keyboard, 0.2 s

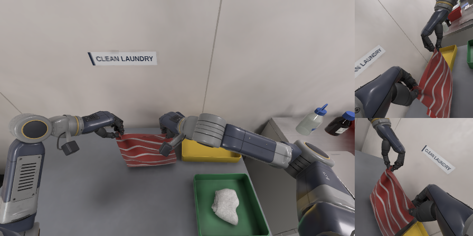R -41 418 344, -18 96 23, -59 -29 75, 0, tips 13 40 125, 21 51 126, 4 51 126, -13 47 122, -27 49 109. L -225 418 345, 20 96 22, -64 29 -71, 0, tips 16 -43 122, 21 -58 125, 4 -57 124, -13 -54 122, -28 -56 110. Base. Head 0 44. Camera 706, 0 69 72, 100 0 0

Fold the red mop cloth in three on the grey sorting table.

R> a1 f7 w22 L> a1 f6 w18
